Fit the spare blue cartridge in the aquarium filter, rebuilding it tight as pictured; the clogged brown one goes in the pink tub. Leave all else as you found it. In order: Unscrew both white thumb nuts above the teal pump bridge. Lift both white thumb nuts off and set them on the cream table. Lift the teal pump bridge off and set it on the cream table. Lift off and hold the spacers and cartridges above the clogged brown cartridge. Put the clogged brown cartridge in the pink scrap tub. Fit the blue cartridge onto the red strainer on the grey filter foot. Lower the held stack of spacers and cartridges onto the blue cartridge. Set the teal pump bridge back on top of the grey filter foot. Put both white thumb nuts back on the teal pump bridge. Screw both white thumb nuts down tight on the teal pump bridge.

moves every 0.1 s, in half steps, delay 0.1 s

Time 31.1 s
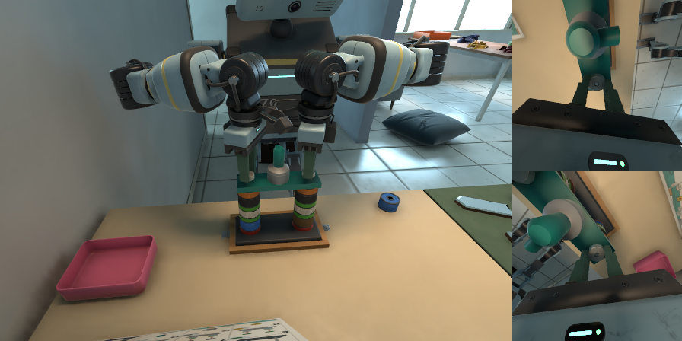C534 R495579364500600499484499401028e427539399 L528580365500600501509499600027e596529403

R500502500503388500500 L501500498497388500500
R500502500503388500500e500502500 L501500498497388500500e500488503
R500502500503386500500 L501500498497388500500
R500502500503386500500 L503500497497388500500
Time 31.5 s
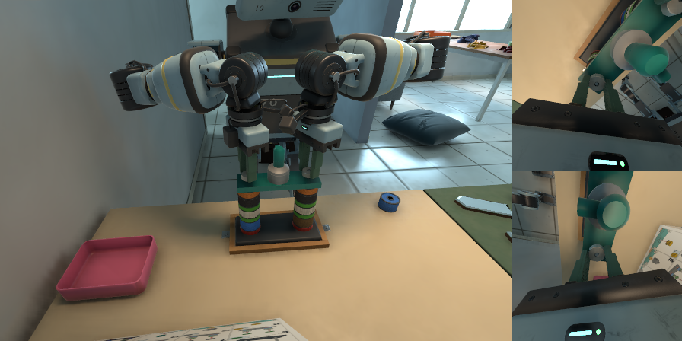C534 R495579364500600499562499422028e427539399 L528580366500600500433499574026e595527404

R500502500503388500500 L503500497497386500500e499482504
R500502500502388501500 L503500497497386500500
R500502500502388501500e504500498 L504500498497388500500
R500502500502386501500 L504500498497386500500
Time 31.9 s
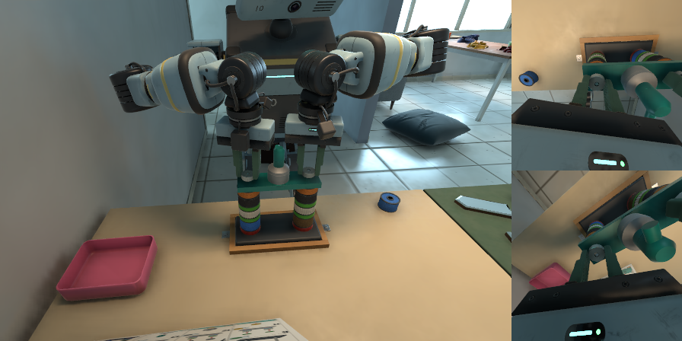C534 R495579364501600499600499494028e427540399 L528579366500600501400500499026e595524404

R500502500502402501511 L504500498497402500512e497484503
R500502500502480501500 L504500498497480500500
R501500498500564503500e503494500 L504500498498564499500
R501498498499604502500 L500500500500604500500
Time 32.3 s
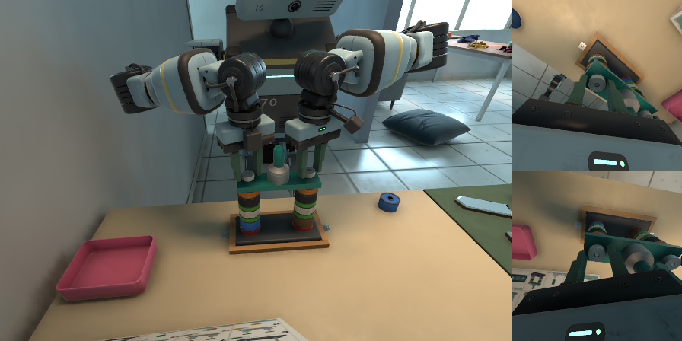C534 R495580364501600500595499531039e427540399 L529579365500600500407500463038e595524404

R500498500499612502500 L497500500501612498500
R500500500500612500500e499494502 L498500499501612498500e503510500
R500500500498612499500 L498498499501612498500
R500500500497614500500 L500500500501612498500
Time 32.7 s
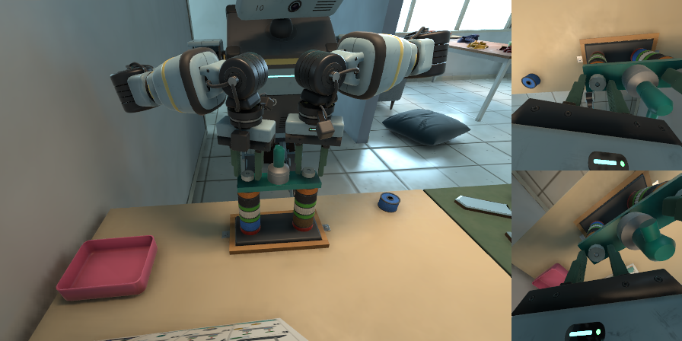C534 R495579363500600500587500451039e427539399 L529579365500600500410500543038e596526404

R500500500499614502500e500496500 L499502502501612498500e500510497
R500500500500612500500 L500500500500612500500
R500500500500612500500 L500500500500614500500
R500500500500612500500e500494500 L500500500501614498500e500506497
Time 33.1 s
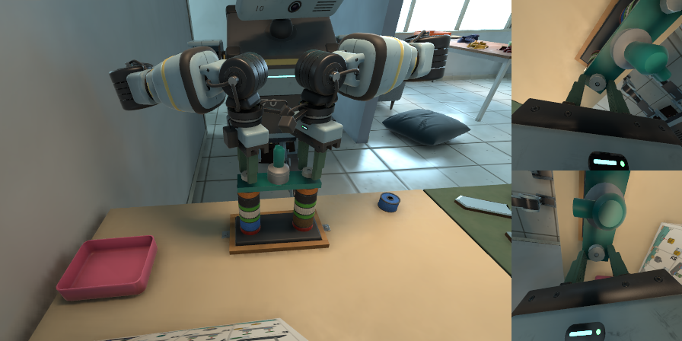C534 R495579363500600500532500405039e427539399 L529579365499600500461500592038e596528403

R500500500499612502500 L500500500500612497500
R500498500499614502500 L499498502498612499500
R500500500500612500500e500496500 L499500502501612498500
R500500500498612499500 L501500498501612498500e497506497
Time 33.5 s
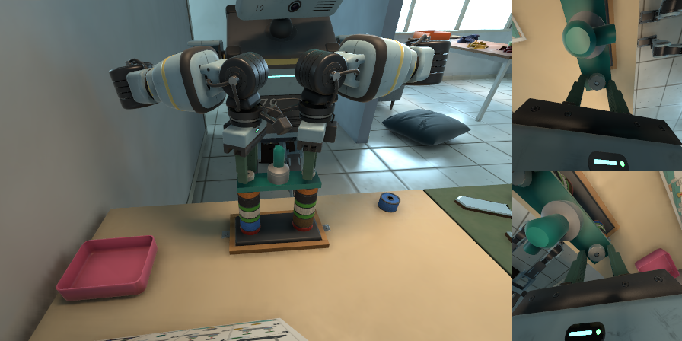C534 R495579364499600500442500418039e428538399 L529579365499600500552501585038e596531403

R500500500497612500500 L500502500501612498500
R500500500499612502500 L500500500500614500500
R500500500500612500500e499494502 L500500500501614498500e497506497
R500500500498614499500 L500500500500612497500
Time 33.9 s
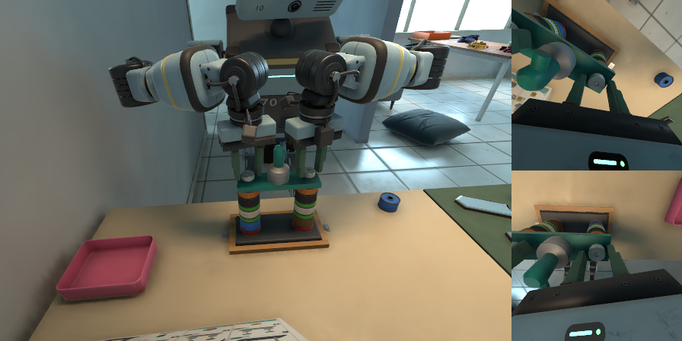C534 R495579364499600500403499477039e427537399 L529579365499600501596501529038e596533403

R500500500498598499479 L497500500498596499479
R500500500500520500500 L500500500500520500500e500498500
R500500500500436500500 L501500498502436501500
R500500500500396500500e500498500 L501500498499396502500
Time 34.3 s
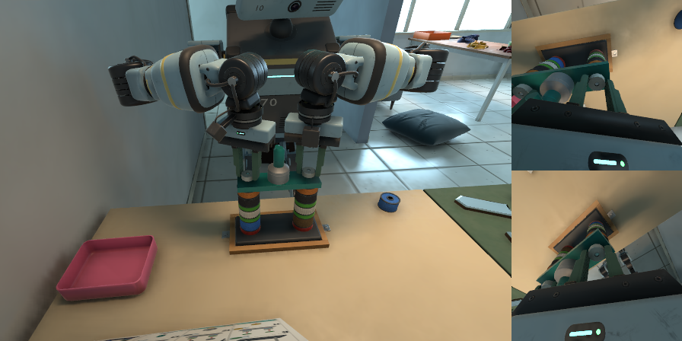C534 R495579364500600500406500533028e427537400 L528579365500600500597500474027e595533402

R500500500502388501500 L501500498499386502500e502490501
R500500500503386500500 L501500498499386502500
R500500500503386500500 L501500498499386502500
R500500500500388500500 L501500498497386503500e503490503
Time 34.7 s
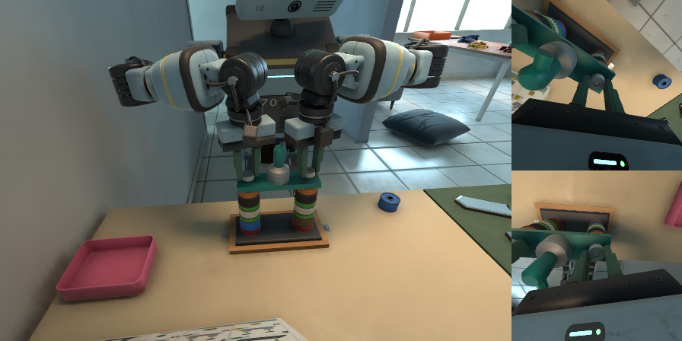C534 R495579364500600500411500455027e427537400 L528579365500600501586500551027e595532403

R500500500500388500500 L501500498497386503500
R500500500501388498500e500498500 L501500498496388502500
R500500500503388500500 L501500498496388502500
R500500500502388501500 L501500498497388500500e502484504
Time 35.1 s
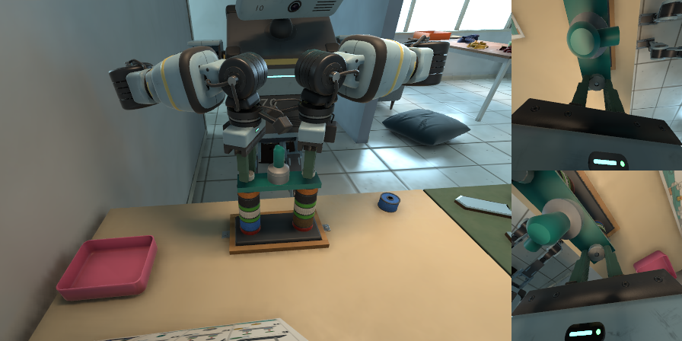C534 R495579364500600500473500404027e427538399 L528579365500600501519499598027e595530403

R502500501500386500500 L501500498497388500500
R502500501501386498500 L501500498497388500500
R502500501503386500500e500500500 L503500497497386500500e502484504
R502500501502388501500 L503500497497386500500
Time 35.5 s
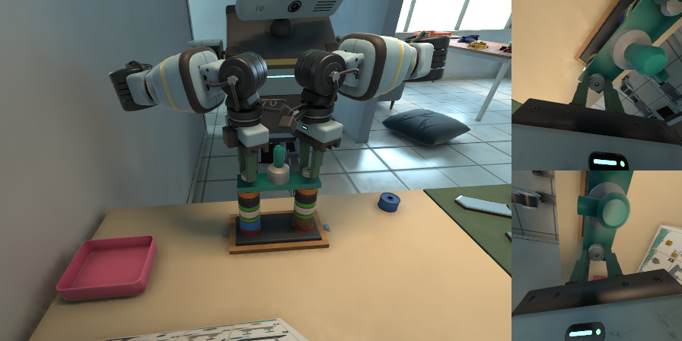C534 R495579363500600500562499422027e427539399 L528579365500600501433499574026e595527404

R502500501503388500500 L504500498497388500500
R502500501503388500500 L504500498497388500500e502486504
R502500501502386501500e500500500 L504500498497386500500
R500500500502386501500 L504500498497386500500
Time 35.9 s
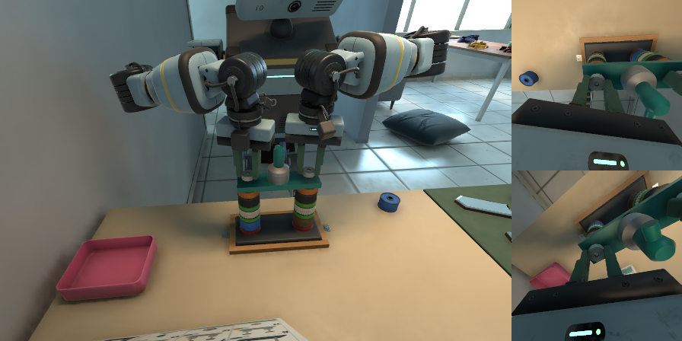C534 R495579363501600500600499494027e427540399 L528579366500600501400500499026e595524404

R500500500502396501500 L504500498497396500500
R500500500502434501500 L504500498497434500500e502486504
hold
L504500498498496499500
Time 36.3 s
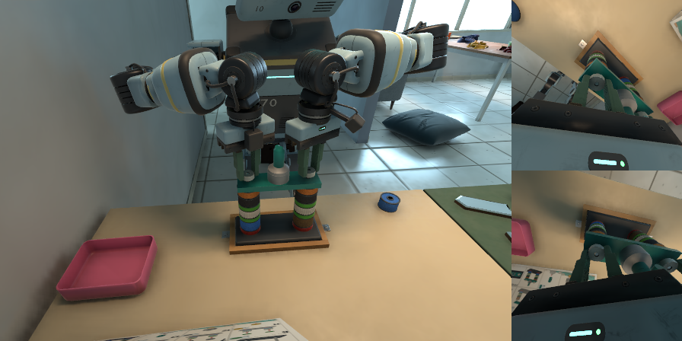C534 R495579363501600500585500552027e428541399 L528579366500600501418500443026e595522405

hold
hold
R500500500500546500512 L504500498498546499512
R500500500500592500500e500494500 L504500498498592499500
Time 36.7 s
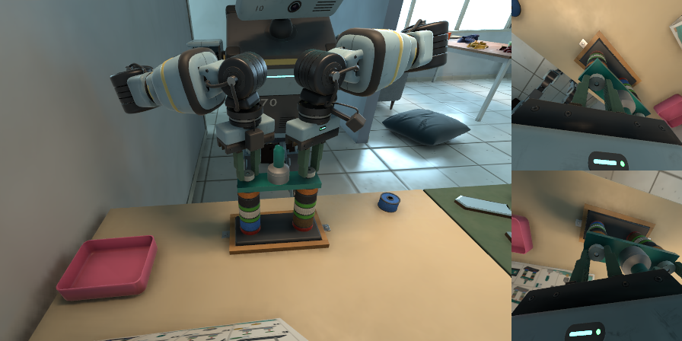C534 R495579363501600500591499541031e427541399 L528579365500600500412500453033e595523404

R500500500499610502500 L501500498498612499500
R500498500499612502500 L499500502500614497500e501508498
R500500500500614500500 L499500502501614498500
R500500500500614500500e499490502 L497498500501614498500
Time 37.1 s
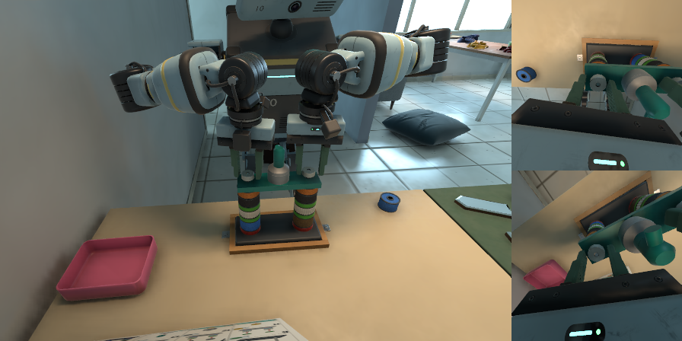C534 R495579364500600500595500470039e427540399 L529579365500600499403500523038e596525404

R500500500499612502500 L500500500501612498500
R500498500499612502500 L500500500501612498500
R500502500500612500500 L500502500501612498500e503508500
R500500500498612499500 L498500499501612498500
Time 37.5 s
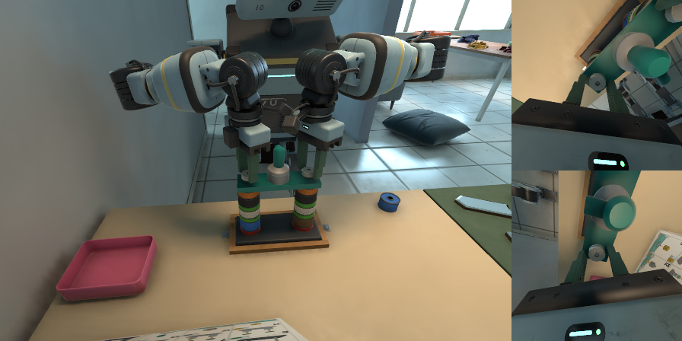C534 R495579363500600500532500405039e427539399 L529579365500600500461500592038e596528403

R500500500499614502500e499490502 L500500500500612497500
R500500500499614502500 L500500500500612500500
R500498500500612500500 L500500500500614500500
R500500500500612500500 L500500500501612498500e500508497
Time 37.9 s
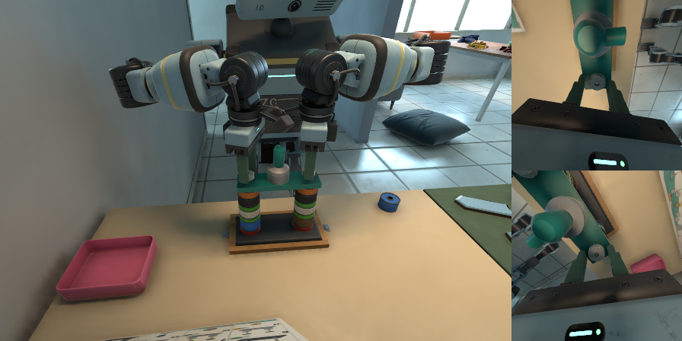C534 R495579364500600500460499408039e427538399 L529579365499600500533500594038e596530403

R500500500500612500500e500494500 L499500502500612497500
R500500500499612502500 L500498500501612498500
R500500500497612500500 L500500500501612498500e498508499
R500500500497612500500 L500500500501612498500
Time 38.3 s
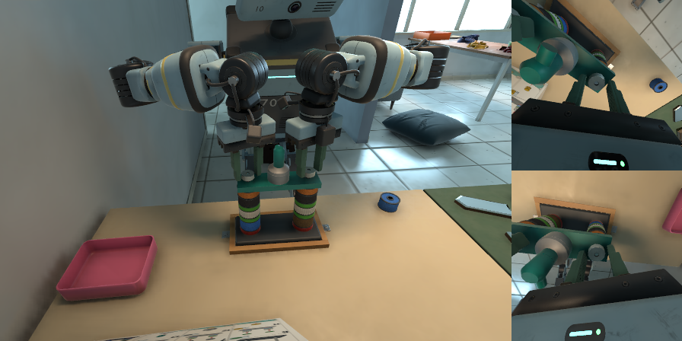C534 R495579364499600500403499478039e427537399 L529579365500600501596500529038e596533403

R500500500500612500500e499492502 L500500500500614500500e498500499
R500500500500598500479 L500502500500598500479
R500498500500520500500 L500500500500520500500
R499500502500436500500 L500500500500436500500
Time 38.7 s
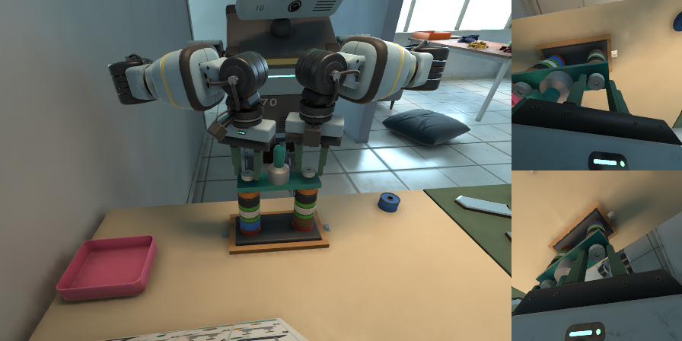C534 R495579364500600500405499533028e427536400 L528579366500600501596501474028e595533402

R500500500501396498500 L501500498499394502500e500492500
R500500500501388498500e501504498 L501500498499386502500
R500500500501386498500 L501500498499386502500
R500500500501386498500e500500500 L501500498499386502500e503492500
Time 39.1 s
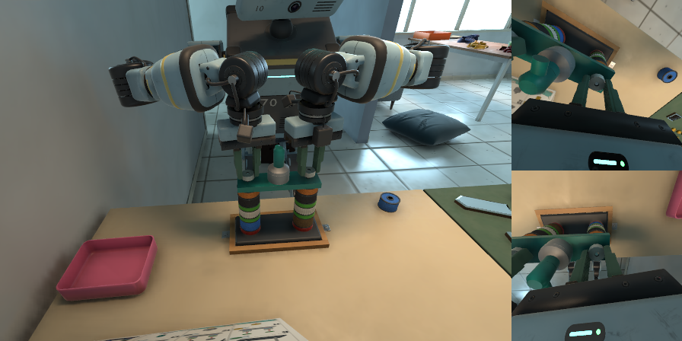C534 R495579364500600500406500465027e427537399 L528579366500600501591500541026e596532403

R500500500503388500500 L501500498499386502500
R500500500503388500500 L501500498499386502500e505490504
R500500500503388500500 L501500498496386502500
R500500500503388500500 L501500498496388502500e503488503
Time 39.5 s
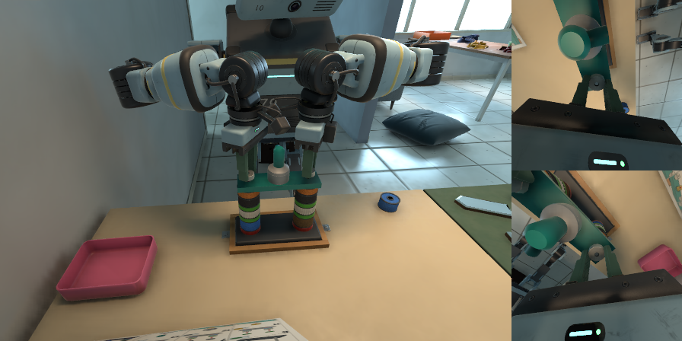C534 R495579364500600499464499407027e427538399 L528579366500600501530499595026e595531403

R500500500503386500500e500500500 L503500497496388502500
R500500500503386500500 L504500498497388500500
R500500500503388500500 L504500498497386500500
R500500500503388500500 L504500498497386500500e500486503
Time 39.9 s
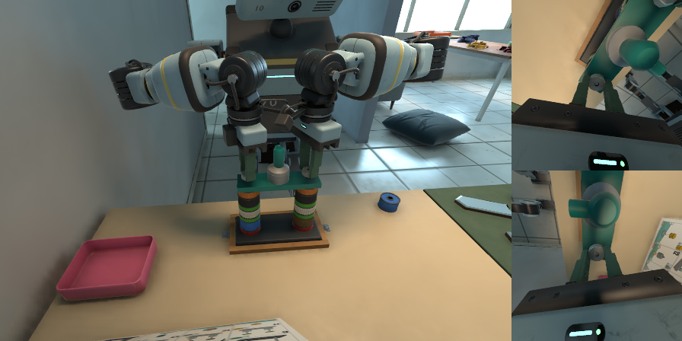C534 R495579364501600499554499416027e427539399 L528579365500600501441499580026e595528403

R500500500502388501500e504500498 L504500498497388500500
R500500500502388501500 L504500498497388500500
R500500500503388503500 L504500498497386500500
R500500500503386503500e504500498 L504500498497386500500e497482503
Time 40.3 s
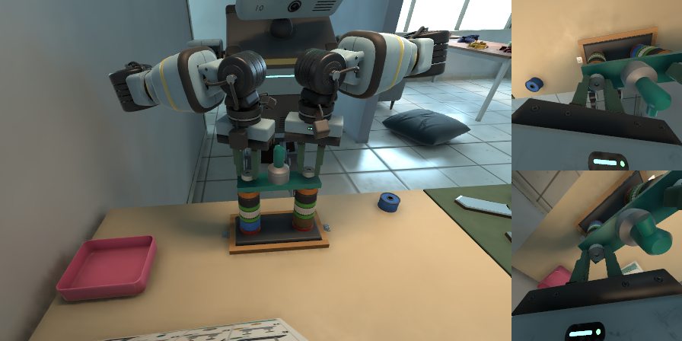C534 R495579364501600500599499483027e427540399 L528579365500600500400500510026e595526404

R500500500502386501500 L504500498497388500500
R500500500502402501512 L504500498497402500512
R500500500502480501500 L503500500498478499500
R502500501499564502500e500494500 L503500500498564499500e501502498
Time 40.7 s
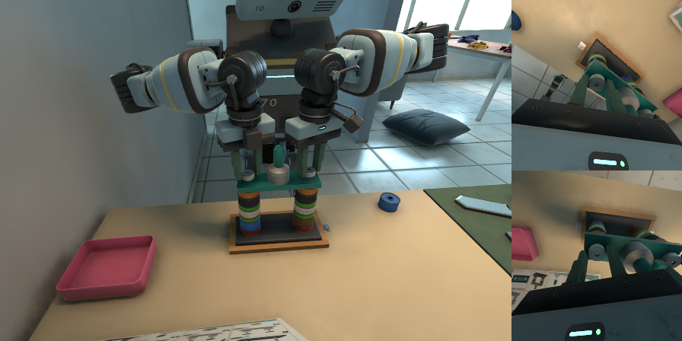C534 R495579363500600500590499543039e427541399 L529579365500600500413500451037e595523404

R500500500499604502500 L500500500500606500500
R500500500499612502500 L498500499500612500500
R500502500498612499500e499494502 L498502499501612498500e503514500
R500500500498612499500 L500500500500612497500
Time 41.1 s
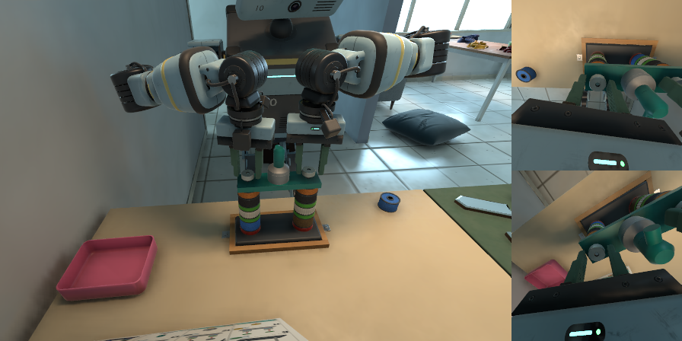C534 R495579364500600500592500461039e427540399 L529579365500600500406500533038e596526404

R500498500500614500500 L499500502500612497500e501510498
R500500500499614502500 L499500502501612498500
R500500500499612502500e500492500 L500500500501614498500e504508498
R500500500500612500500 L500500500501614498500
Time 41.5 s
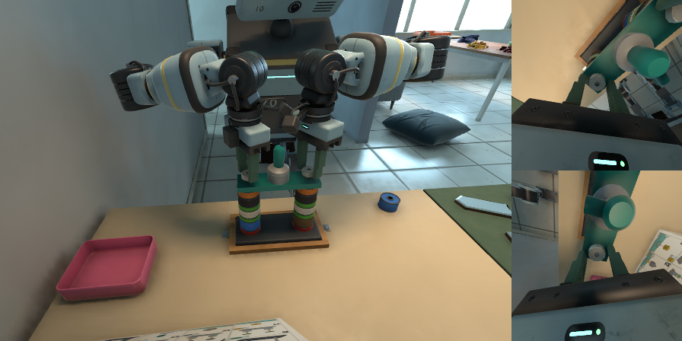C534 R495579364500600500532500405039e427539399 L529579365500600500462500592038e596529403

R500500500500612500500 L500500500501612498500
R500502500500612500500e500496500 L498500499501612498500e500510497
R500500500497612500500 L498498499501612498500
R500498500499612502500 L499500502501612498500e500506497
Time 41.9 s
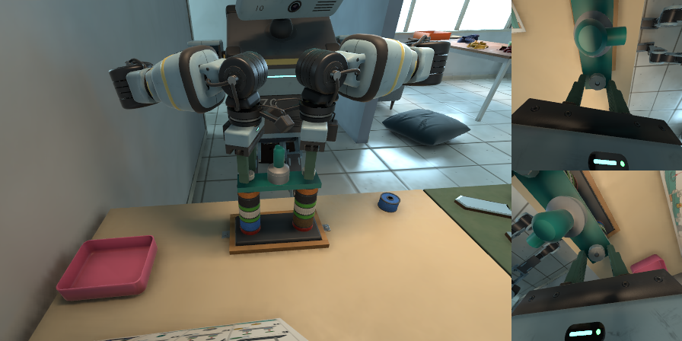C534 R495579364500600500451500413039e427538399 L529579365500600500543500590038e596531403

R500500500500614500500 L499502502500612500500
R500500500500614500500e499490502 L500500500500612500500
R500500500499612502500 L501500498500614497500
R500498500497612500500 L500500500500614497500e500504500
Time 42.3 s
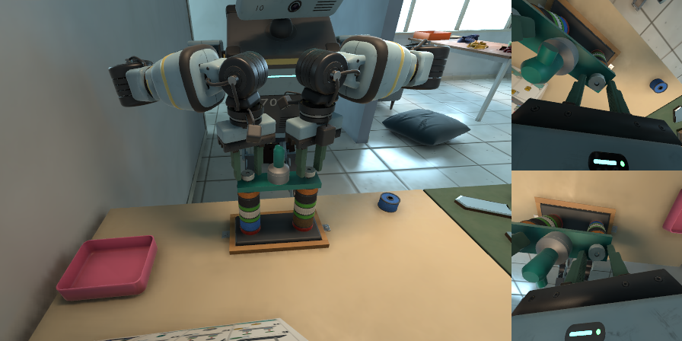C534 R495579364499600500403499478039e427536400 L529579365500600500596500529038e596533403

R500500500498612499500 L500500500501612498500
R500500500500606500500 L500498500501604498500
R500500500500566500500 L500500500500566500500e498500499
R500502500500524500500 L500502500500524500500
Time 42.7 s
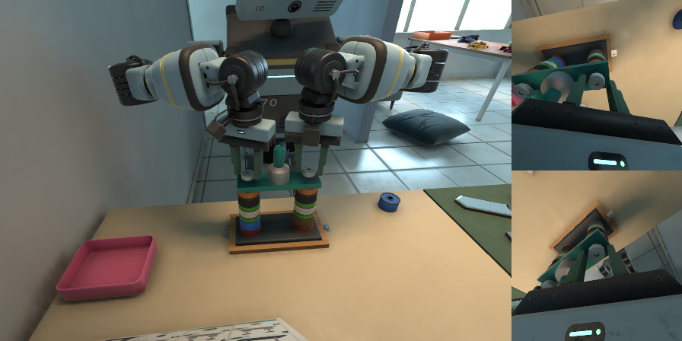C534 R495579364500600500411500546039e427537399 L529579365500600501592500461038e595534402

R500500500
Re499492502
L500500500
hold
